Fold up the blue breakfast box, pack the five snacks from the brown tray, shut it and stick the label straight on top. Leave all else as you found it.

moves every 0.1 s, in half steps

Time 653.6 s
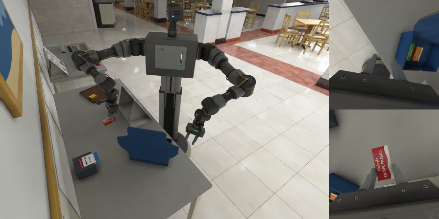C538 R413712489485598489444501583043e374613515 L547713438471595485405474518041e621622466

R618480401500454500500e592482383
R622480408501452502500e599484392
R628482413501452502500e604488403
R633492420501452502500e612494411
R633502426499452502500
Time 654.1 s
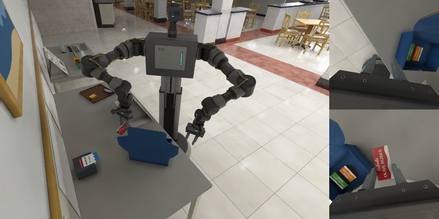C538 R443708467489598485416499554043e399609490 L547713438471595484405474518041e621622466

R631522433498452501500
R620540440496454499500
R596558451496462499500
R567570463496472499500
R533584478498484499500
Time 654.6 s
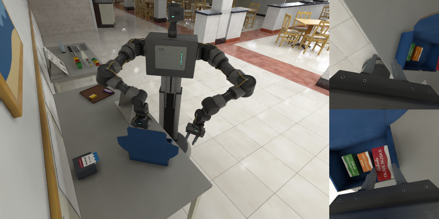C538 R470718453495598480402499522043e422618479 L548713438471595485405474518041e621622466

R509592489
R496592495
R495584495
R495568497
R496550499500500500511
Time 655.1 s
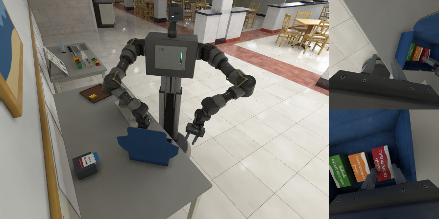C538 R471739450496598480402500519044e427633481 L547713438471595485405474518041e621622466

R496528501
hold
R494510502
hold
hold
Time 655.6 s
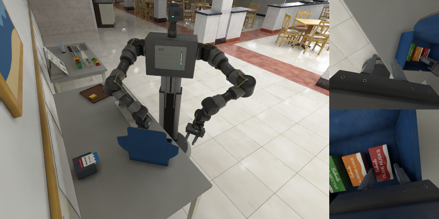C538 R471742450496598480402500519054e428636481 L547713438471595485405474518041e621622466

R501498502
hold
hold
hold
R501454502
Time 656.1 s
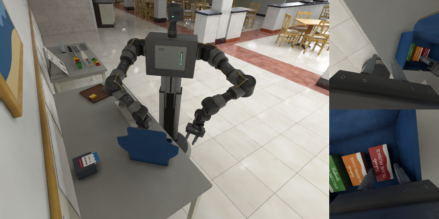C538 R471742451496598480402500519054e428636481 L547713438471595485405474518041e621622466

R500406506
R500376506
R492382510500502500500
R460402521501510498500
R420426534501520496500e412444528
